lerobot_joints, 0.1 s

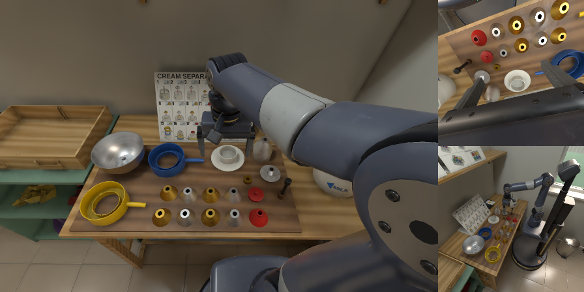R joints -24 7 93 0 80 24, 372 141 265, 0 0 -100, 0 100 0, 110. Torso joints 436. Base. Head 1 48. Camera 19 155 680, 67 1 -74, 1 -100 0
{"j1.pos": -24.3, "j2.pos": 7.3, "j3.pos": 92.7, "j4.pos": 0.0, "j5.pos": 80.0, "j6.pos": 24.3, "grip.pos": 100, "t1.pos": 436.3, "forward.pos": 0.0, "left.pos": 0.0, "turn_left.pos": 0.0, "pan.pos": 0.6, "tilt.pos": 48.1}

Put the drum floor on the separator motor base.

{"j1.pos": -24.3, "j2.pos": 7.3, "j3.pos": 92.7, "j4.pos": 0.0, "j5.pos": 80.0, "j6.pos": 24.3, "grip.pos": 100, "t1.pos": 436.3, "forward.pos": 0.0, "left.pos": 0.0, "turn_left.pos": 0.0, "pan.pos": 0.2, "tilt.pos": 48.0}
